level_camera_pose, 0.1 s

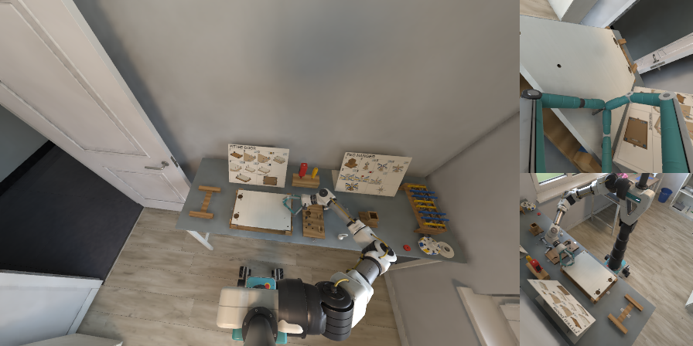R 132 1060 489, -88 46 10, -12 -44 89, 3, tips 0 -9 168, 4 2 167, -8 6 168. Base. Camera 1984, 0 82 57, 100 1 0
R533765372412546510488456589003t500500500i500500500m500500500 B500500500

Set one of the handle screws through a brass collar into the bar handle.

R533766372412546510488456589001t500501499m502497499
